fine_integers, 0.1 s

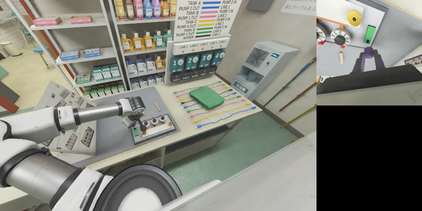R 630 -11 92, 30 17 -94, -50 86 0, 26. Base. Camera 244 -28 630, 64 -24 -73, -36 -93 0
63037,-1118,9207,-7296,26955,1283,2622,0,0,0

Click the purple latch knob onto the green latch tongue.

61967,-1480,8420,-7308,26984,1305,1630,7,2,0
